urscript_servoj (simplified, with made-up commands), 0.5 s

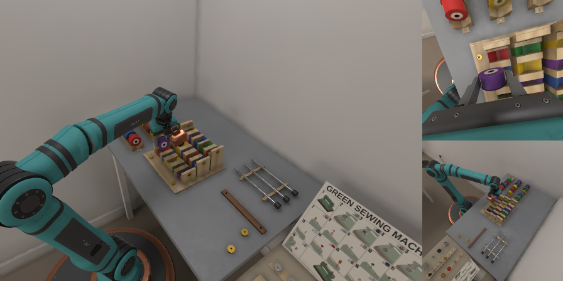R joints -47 -21 118 8 80 113, 306 307 124, -6 14 -99, 92 39 0, 55. Camera 246 -585 811, 24 76 -61, 96 -26 6
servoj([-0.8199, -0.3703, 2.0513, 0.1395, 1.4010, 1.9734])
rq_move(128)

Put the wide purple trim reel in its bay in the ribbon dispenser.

servoj([-0.4798, -0.3893, 2.1030, 0.1327, 1.4161, 1.6330])
rq_move(151)
